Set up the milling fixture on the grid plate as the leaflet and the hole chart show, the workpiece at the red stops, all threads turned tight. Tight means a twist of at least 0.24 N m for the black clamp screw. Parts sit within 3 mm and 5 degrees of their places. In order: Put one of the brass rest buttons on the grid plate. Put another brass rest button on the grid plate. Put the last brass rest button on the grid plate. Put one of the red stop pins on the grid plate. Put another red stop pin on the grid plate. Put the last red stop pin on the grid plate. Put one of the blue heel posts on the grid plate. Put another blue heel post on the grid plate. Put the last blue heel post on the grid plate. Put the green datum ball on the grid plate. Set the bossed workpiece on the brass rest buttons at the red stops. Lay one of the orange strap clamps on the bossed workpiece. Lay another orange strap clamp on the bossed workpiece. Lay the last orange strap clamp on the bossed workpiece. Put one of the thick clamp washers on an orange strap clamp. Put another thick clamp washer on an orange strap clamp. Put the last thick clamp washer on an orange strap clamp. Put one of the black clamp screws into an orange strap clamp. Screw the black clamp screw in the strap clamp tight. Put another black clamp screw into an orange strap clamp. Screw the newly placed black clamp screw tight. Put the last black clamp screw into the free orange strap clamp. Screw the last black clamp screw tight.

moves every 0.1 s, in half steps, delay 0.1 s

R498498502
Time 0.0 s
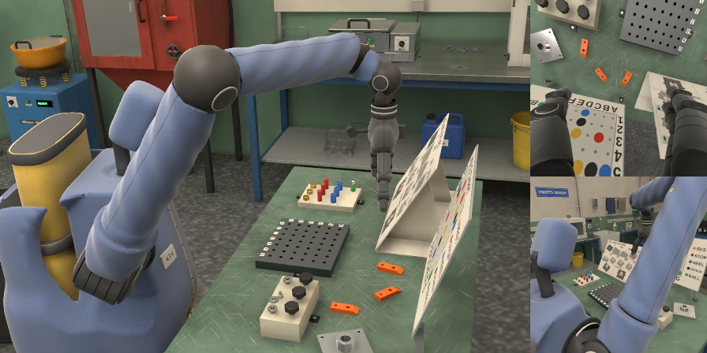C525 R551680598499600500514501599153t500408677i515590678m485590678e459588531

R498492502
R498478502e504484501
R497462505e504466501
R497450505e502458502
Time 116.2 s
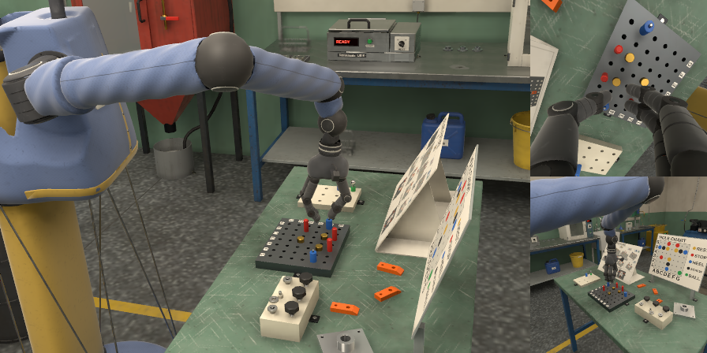C525 R520721648489599498402489487022t500477677i515521678m485521678e465590573

R525498605502482498500
R525498605500482498500
R525498603500482498500
R523496606502482498500e528506599
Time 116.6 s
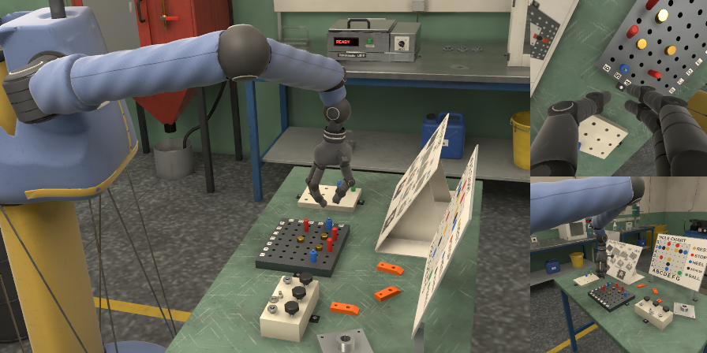C525 R525721670490599497404489474022t500477677i515521678m485521678e474592593

R523496606502484498500e522502598
R523498606501484496500
R523498604500484498500
R525498603500484498500
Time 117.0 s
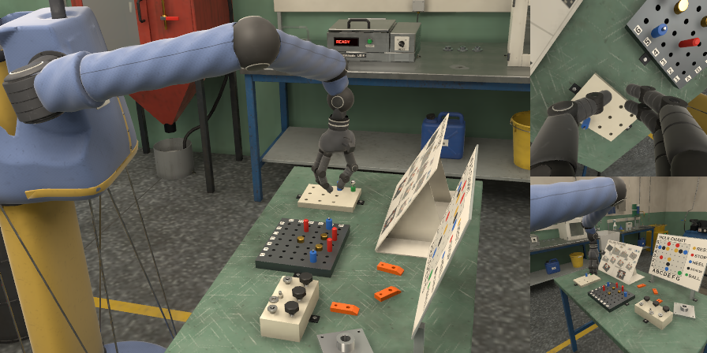C525 R531721693491600496408490461022t500477677i515521678m485521678e479592615

R525500603502484498500
R522506596502488498500
R520512584502490498500
R511520557502492498500
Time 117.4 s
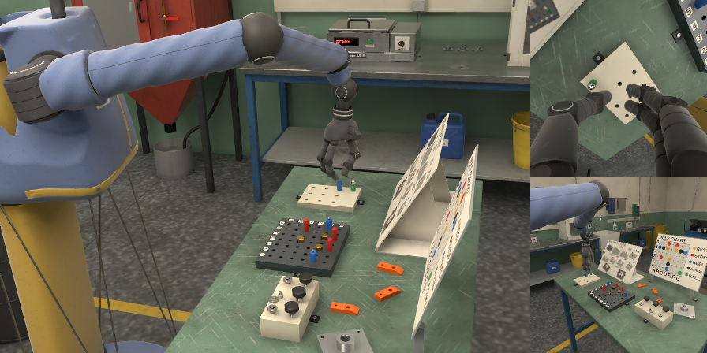C525 R537722715492600495413490451022t500477677i515521678m485521678e481595637

R504524526
R501518506
R498506500500500498500
hold
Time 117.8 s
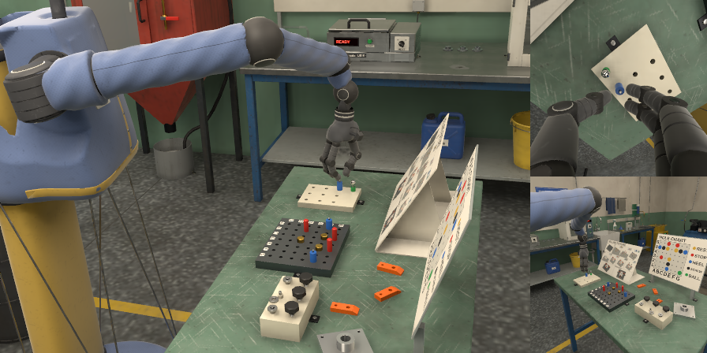C525 R539727723492600496415491448022t500477677i515521678m485521678e481599646

hold
hold
hold
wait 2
R498512498
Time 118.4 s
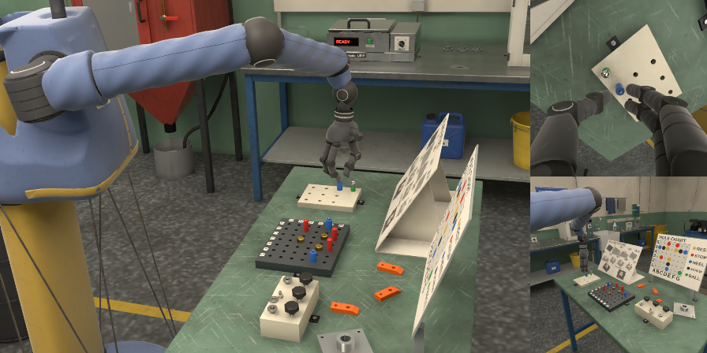C525 R539727723493600495415492448022t500477677i515521678m485521678e481599646

R497526496500500498500
R497532496
R498528500t500503500i500497500m500497500
R496522501t500503499i500498499m500498500
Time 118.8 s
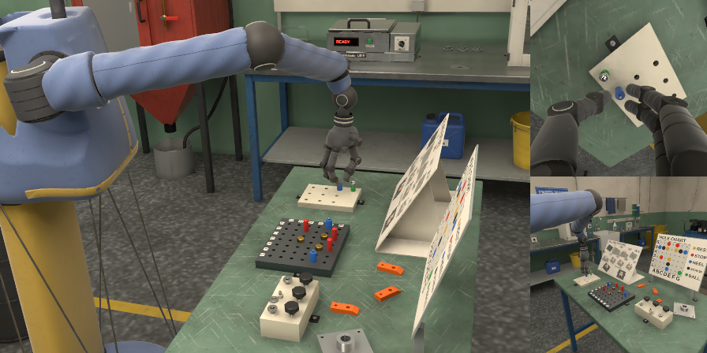C525 R539732722493600495415492448022t500477677i515521678m485521678e482602645

R496514501t500502500i500498500m500498500
R498504500t500502500i500498500
Rt500499500i500501500m500501500
Rt500502499i500498499m500498499
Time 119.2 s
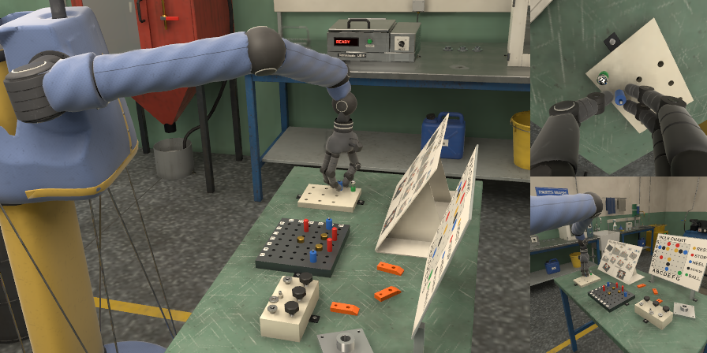C525 R538735722493600495415492448017t500480676i515519678m485519678e482605646

Rt500503500i500497500m500497500
Ri500496501m500496501
Rt500503501i500496501m500497501
Rt500504500i500495500m500495500
Rt500505500i500494500m500494500
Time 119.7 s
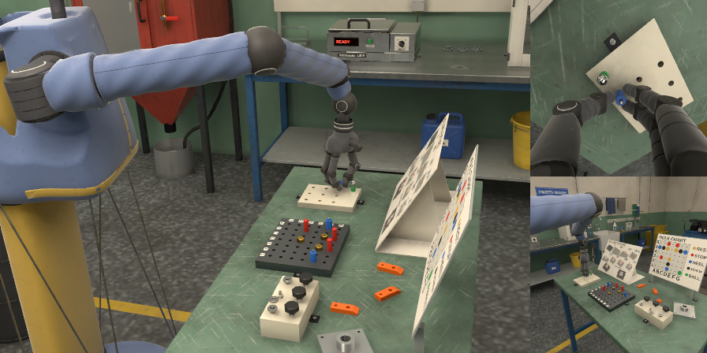C525 R538735722494600495415492448010t500483677i515515678m485516678e482605646

Rt500499500i500494500m500499500
Rt500502499i500498499m500498499
Rt500506498i500497498m500496498
Rt500507497m500496498
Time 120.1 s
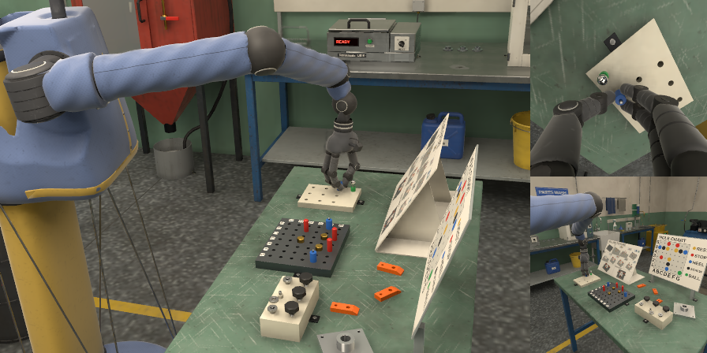C525 R538735722494600495415492448007t500483677i515512679m485514678e482605646

hold
Rm500496498
Rt500505498i500496498
hold
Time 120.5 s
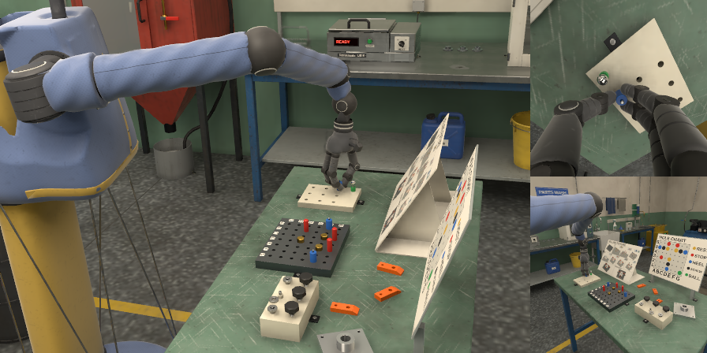C525 R538735722494600495415492448006t500485676i515512678m485514678e482605646

hold
R498490502
R498480502
R498472502
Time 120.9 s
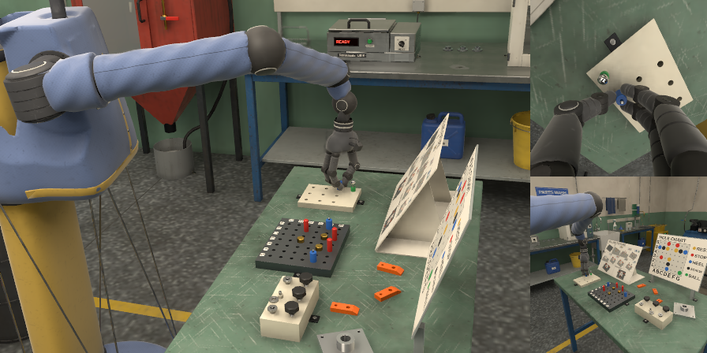C525 R539734722494600495415492448005t500485676i515512678m485514678e482604646

R496466499
R486456486m500495498e498470486
R477450469t500506498i500495498e496460464
R462460443t500507497m500494498
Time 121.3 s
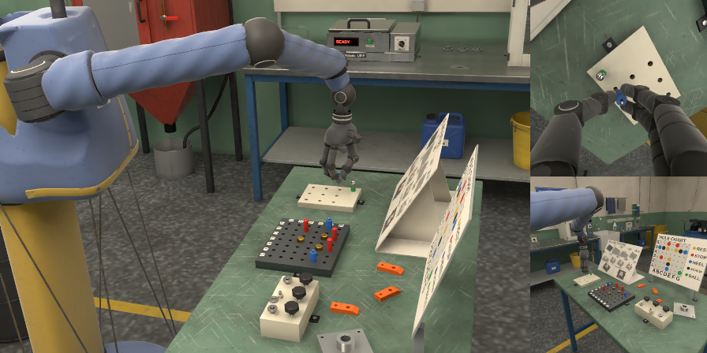C525 R537726720494600495415492448005t500485676i515512678m485513678e481599643

R449480425500500502500
R446490416
R444498416
R442498416
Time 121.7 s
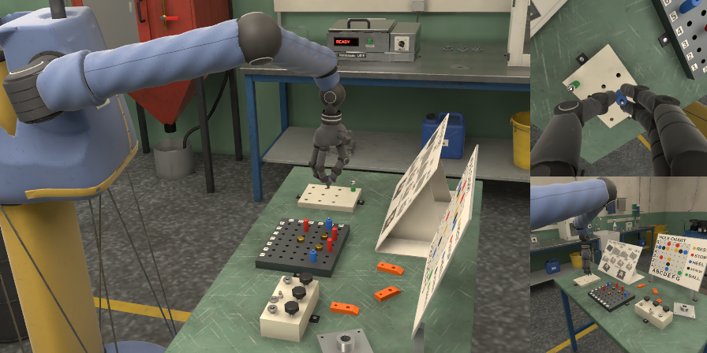C525 R527723703494600496415493448005t500485676i515512678m485513678e480592624

R442496418
R442496418e480486412
R444498418
R444498416
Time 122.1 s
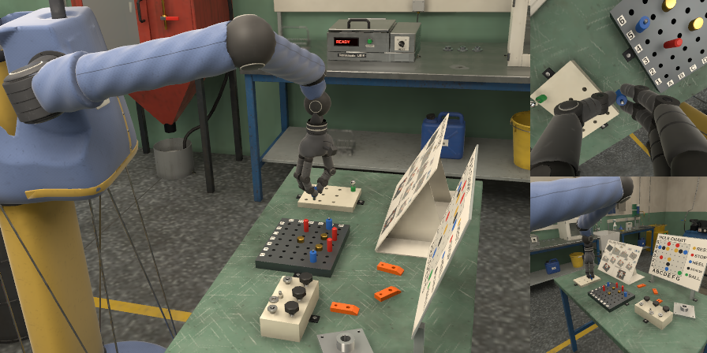C525 R514722685494600496415493448005t500486676i515512678m485513678e476589603

R444498416
R444498418
R444498420e464490417
R444496418
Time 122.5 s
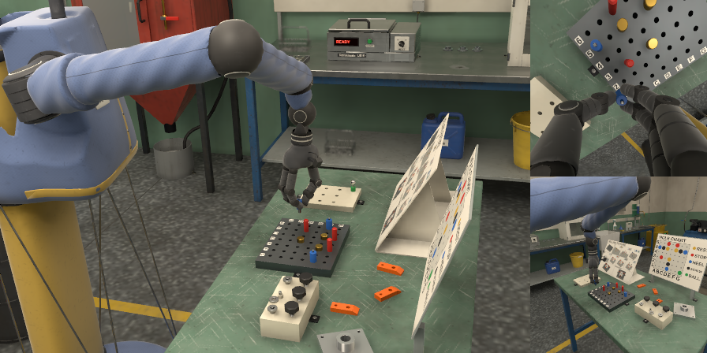C525 R501723664494600496415493448005t500486676i515512678m485513678e467586579

R444496420
R447506425
R456514438
R474522464
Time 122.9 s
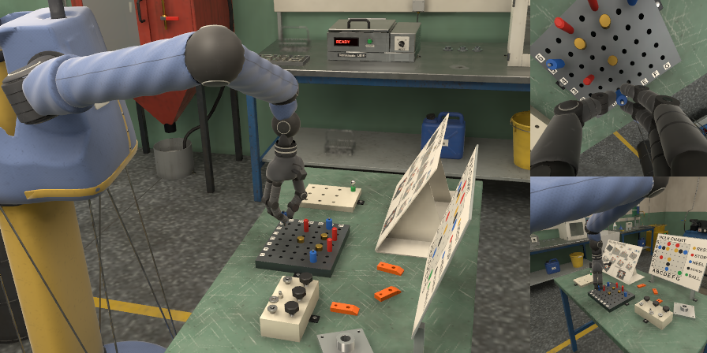C525 R491723649494600496415492448005t500486676i515512678m485513678e460586566

R490524487e498514490
R496516501
hold
hold
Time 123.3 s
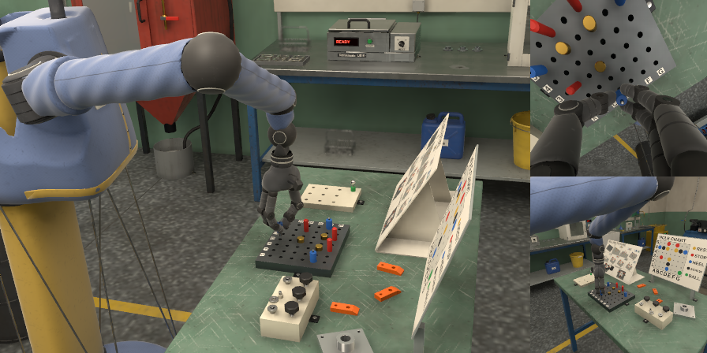C525 R489728646493600495415492448005t500486676i515512678m485513678e459588562

hold
hold
hold
hold
hold
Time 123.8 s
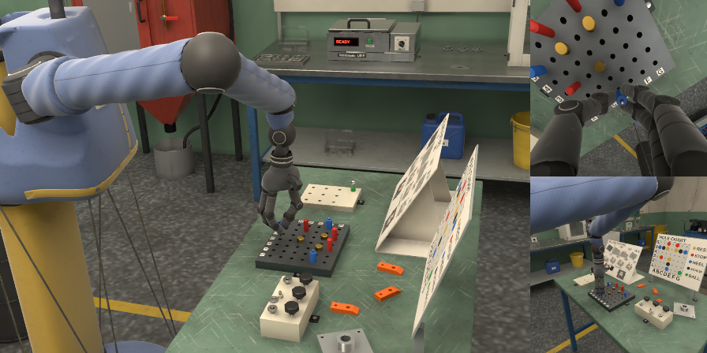C525 R489728645493600496415492448005t500486676i515512678m485513678e459588562

hold
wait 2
R498500500
R498504500
R498508500
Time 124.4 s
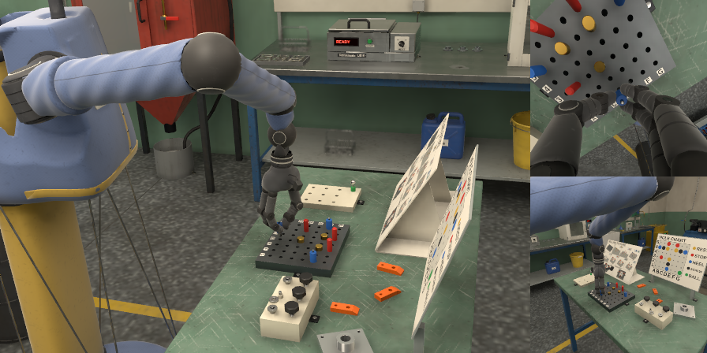C525 R489728645493600495415492448005t500486676i515512678m485513678e459589562

R498508502500500502500
R498508502
R500508502
R500508502498500500500
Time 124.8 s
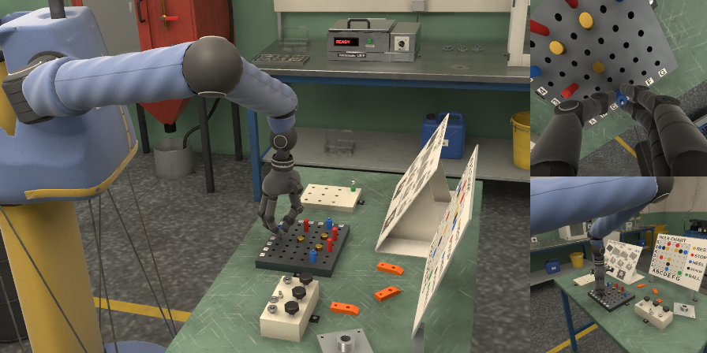C525 R489731645492600496415491448005t500486676i515512678m485513678e459591562

R498508502
R498508502500500502500
R498508502500500502500
R498506502
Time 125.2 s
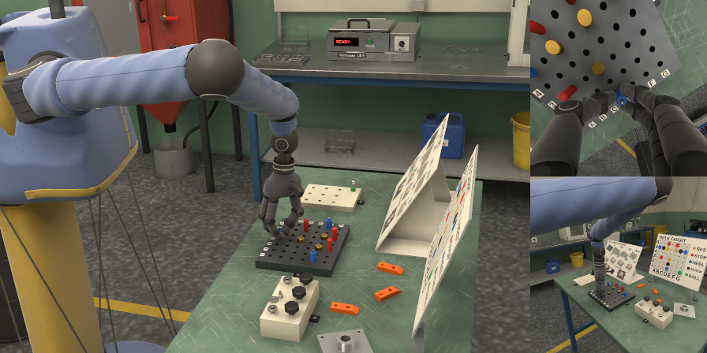C525 R489733645491599495415490448005t500486676i515512678m485513678e460592563

hold
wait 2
Rt500503499i500498499m500497499
Rt500497500i500504500m500503500
Rt500493501i500508500m500506500
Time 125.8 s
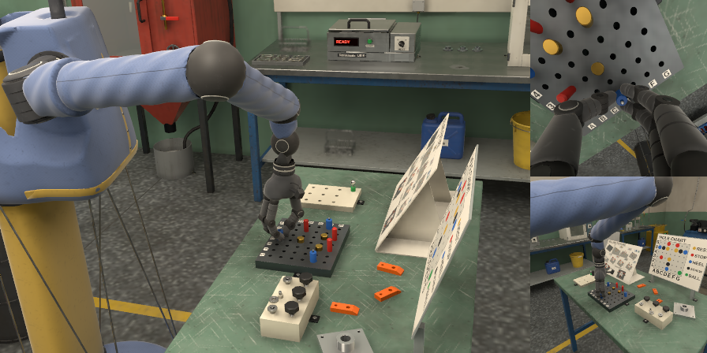C525 R489734645491599495415490448005t500486676i515512678m485513678e460593563

Ri500508500m500506500
Ri500506500m500506500
Ri500502500m500502500
hold
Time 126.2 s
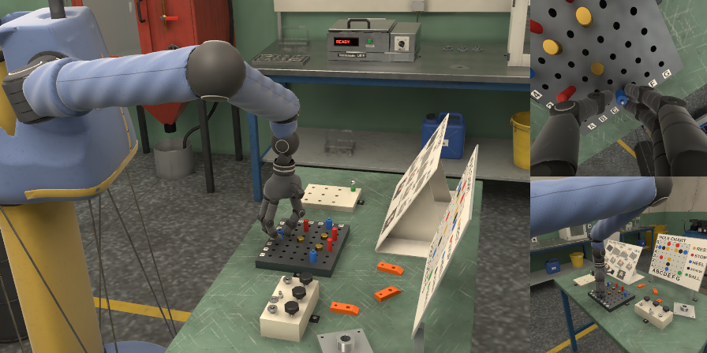C525 R489734645491599495415490448018t500479677i515520678m485520678e460593563

R498496502
R498488502
R498480502
R498474502
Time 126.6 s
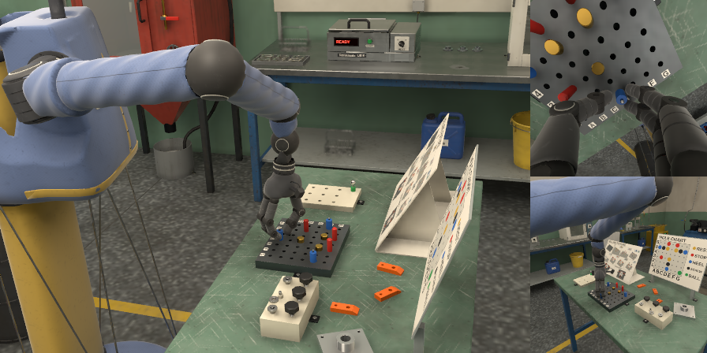C525 R489733645491599495415490448019t500479677i515520678m485520678e460592563

R496472503
R496462503
R498456502e492472501
R500460502
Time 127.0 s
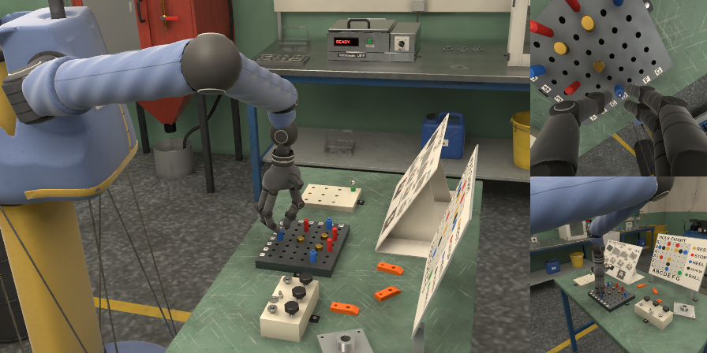C525 R488726645491599495415490448019t500479677i515520678m485520678e459589562

R499472504
R498484502
hold
R498498502
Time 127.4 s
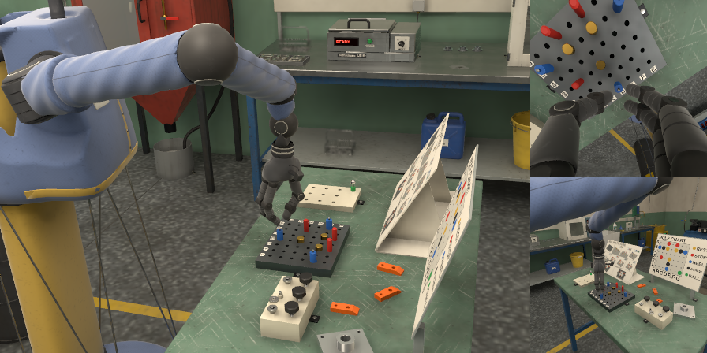C525 R489721645491599495415490448019t500479677i515520678m485520678e457584562

hold
Rt500499500
Rt500490504i500510504m500510504
Rt500471507i500531507m500531507
Rt500444503i500552504m500552504
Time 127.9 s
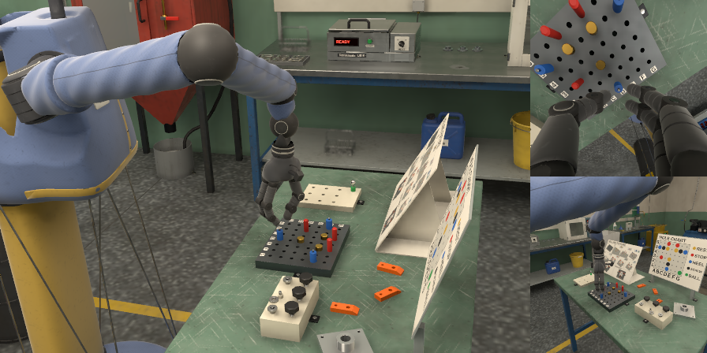C525 R489721645491599495415490448044t500467681i515533682m485533683e457584562

Rt500446497i500553498m500556496
Rt500461493i500539493m500539493
Ri500521494m500520494
Rt500492497
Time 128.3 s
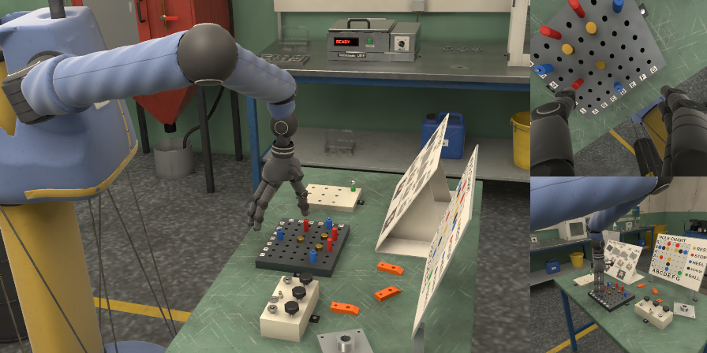C525 R489721645491599495415490448150t500413679i515585680m485586680e457584562

Rm500503499
R499494504t500503500i500497500m500496500
R506484511t500512500i500488500m500488500
R513476520
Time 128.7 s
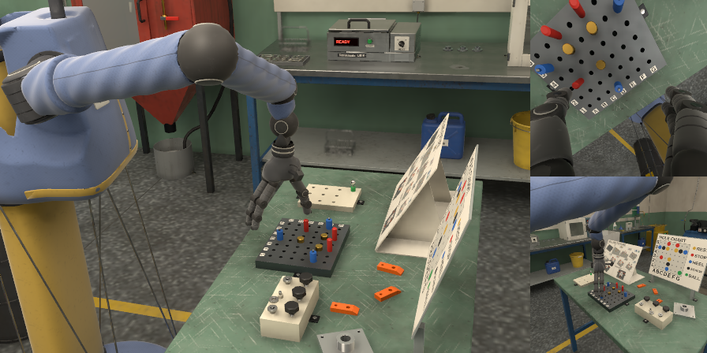C525 R489720646491599495415490448153t500411677i515587679m485586679e457584562

R524478535t500509499i500490499m500490499
R534486545500500498500t500507499i500490499m500489499
R537494551t500506500i500489500m500489500
R536498549t500506500i500488500m500488500e525504545
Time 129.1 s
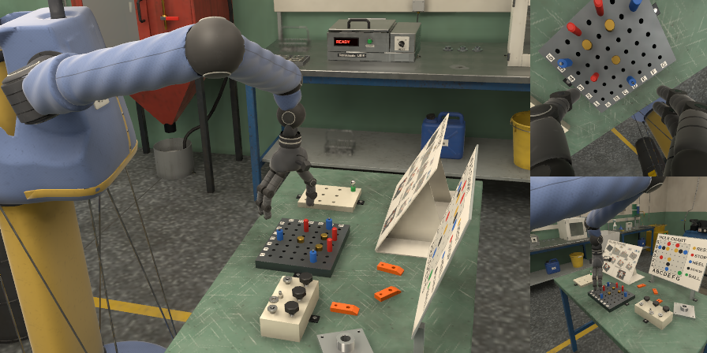C525 R495717653491600495415490448124t500425677i515572678m485571678e461582568

R536498549502500498500t500507500i500488500m500487500e523504545
R536496549t500508500i500488500m500488500
R536496549t500508500i500488500m500488500
R539498550501500496500t500508500i500488500m500488498
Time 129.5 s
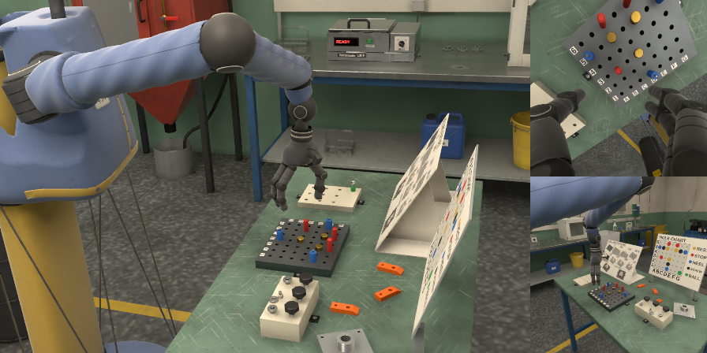C525 R505717665492600496415491448098t500435677i515555678m485554678e467583581

R539498550t500509500i500488495m500488493
R536498549t500510500i500488489m500488488
R534498549502500498500t500510500i500487483m500487485
R536498549t500509499i500489487m500489489
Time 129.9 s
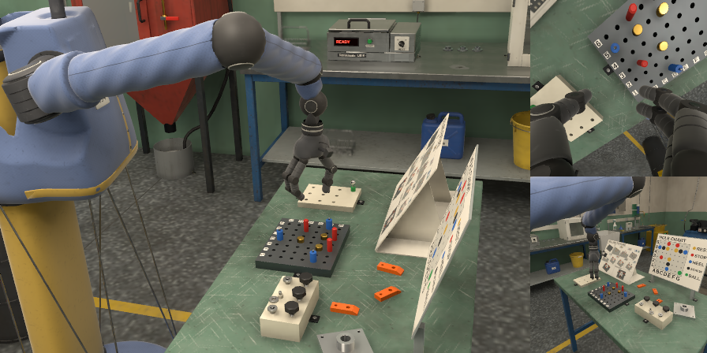C525 R513717675493600496415492448068t500446677i515537667m485536665e472585591

R536498549501500496500t500511491i500490493m500490494e516504550
R537498551t500512486i500490498m500491498
R537496551t500512484i500489500
R537498551502500498500t500511490i500495500m500495500
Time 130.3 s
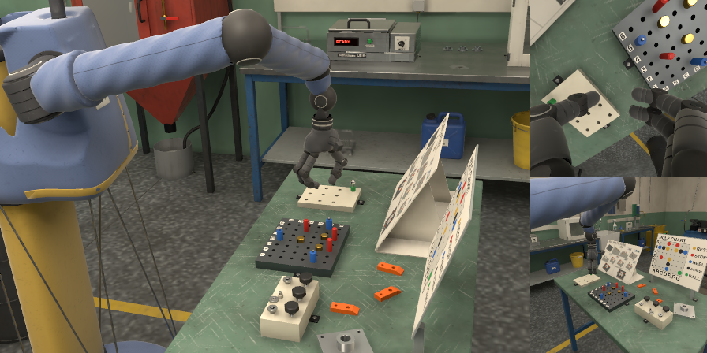C525 R521717685494600497415494448044t500460666i515526660m485526660e474585600

R538498549501498496500t500508495i500495500m500496500
R536498547t500507499m500496501
R537496551t500505500i500498500
R537496551501500496500t500506500
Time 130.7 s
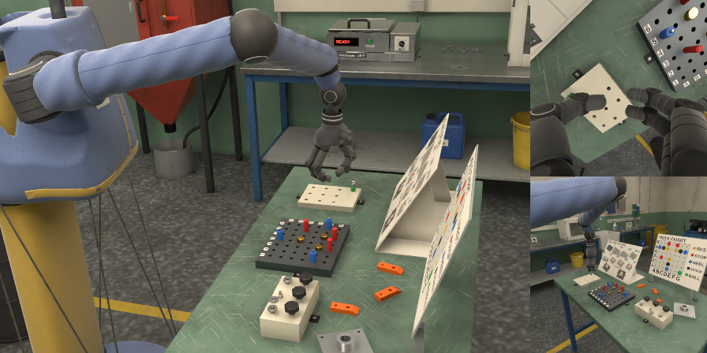C525 R529718695496600497415495447028t500471658i515520660m485521660e477587611

R537498551t500506500
R536500549t500505500
R536498549t500501499i500498499m500498499
R536498549501500496500t500502500i500499500m500500499
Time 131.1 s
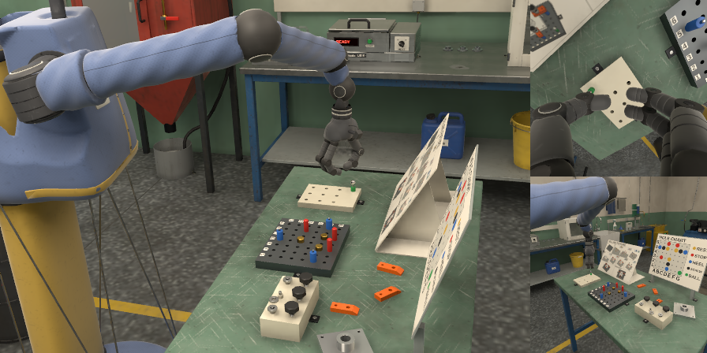C525 R538718706497600498415496447021t500477659i515520660m485520660e479590623

R536502549i500500501
R534510547i500501500m500501500
R529524540
R521536531
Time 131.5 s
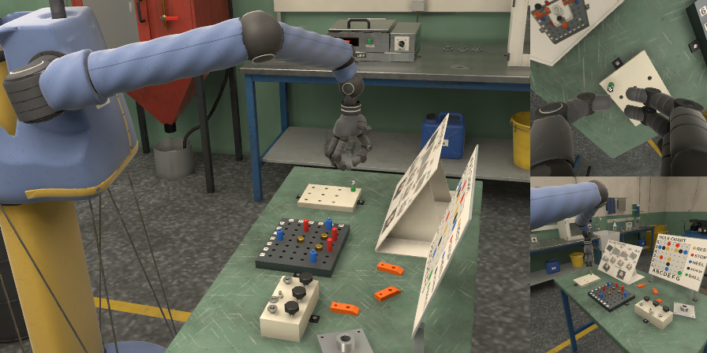C525 R546719716498600499415497447019t500479659i515520660m485520660e481594636

R513540518501500496500
R503534508
R498518500
R498502500
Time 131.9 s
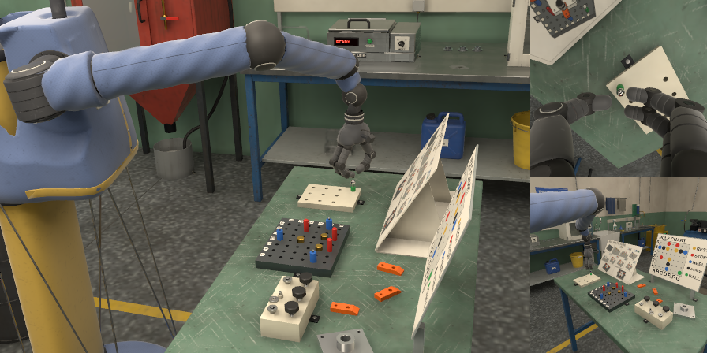C525 R549728719499600499415498447019t500479659i515520660m485520660e482600642

hold
hold
hold
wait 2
R498510500e501508516
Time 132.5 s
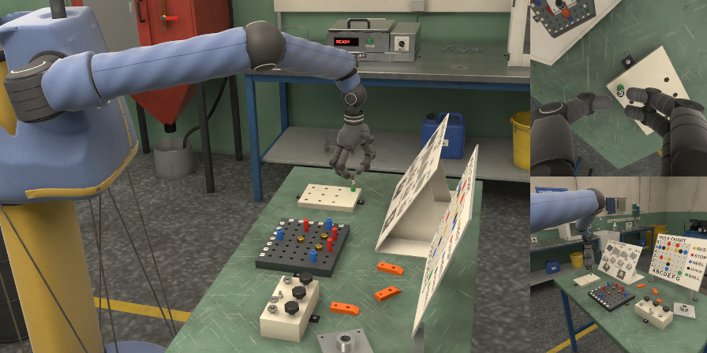C525 R549728719499600499415499447019t500479659i515520660m485520660e482601642

R498526500500502500500e503522516
R498538500
R498544500
R496540501
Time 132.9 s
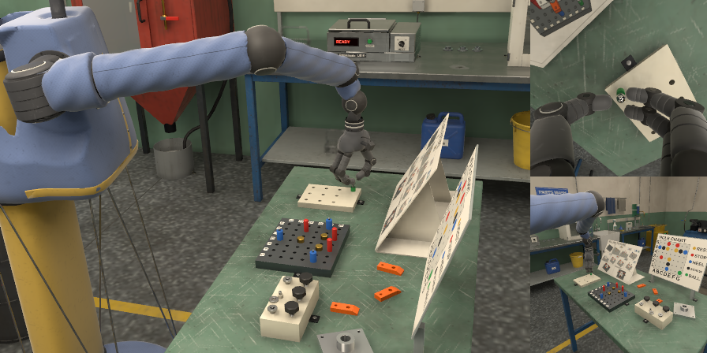C525 R549735719499600499415499448019t500479659i515520660m485520660e482604643

R498528500t500503500i500497500m500497500
R496518501498500500500t500502499i500499500m500499500
R496512501t500502500i500497500m500498500
Rt500501500i500499500
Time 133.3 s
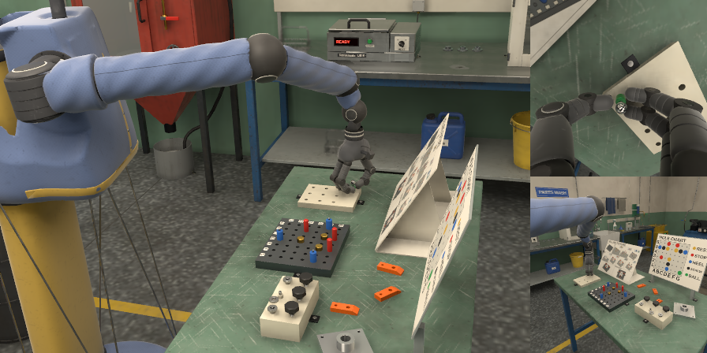C525 R549741719499600499415498448015t500481658i515519660m485518660e482609644

R498500500i500499500
Ri500499500m500499500
Rt500502499i500498499m500498499
hold
Rt500502499
Ri500499500m500499500
Rt500501501i500498501m500498501
Rt500503501i500497501m500497501
Rt500504501i500496501m500496501
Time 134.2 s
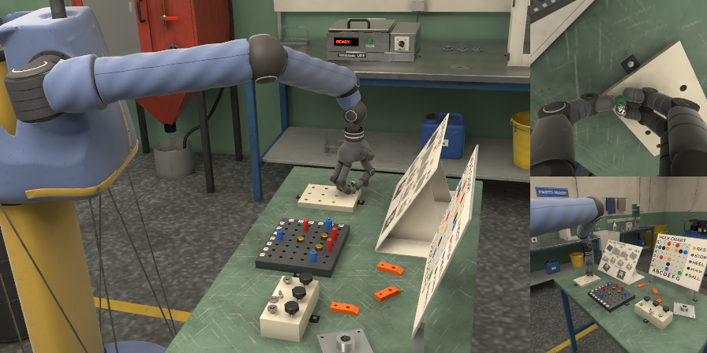C525 R549741719499600499415498448008t500484658i515514660m485514660e482609644

Ri500495500m500496500
Rt500498500i500501500m500495500
Ri500501500m500495500
Rt500500499i500499500m500500499
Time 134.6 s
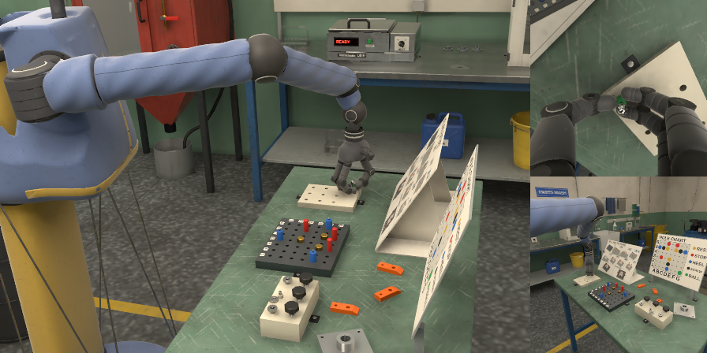C525 R549741719499600499415498448005t500484659i515513660m485510660e482609644

Rt500504499i500496499
Ri500496498m500501499
Ri500497499
Rt500502499
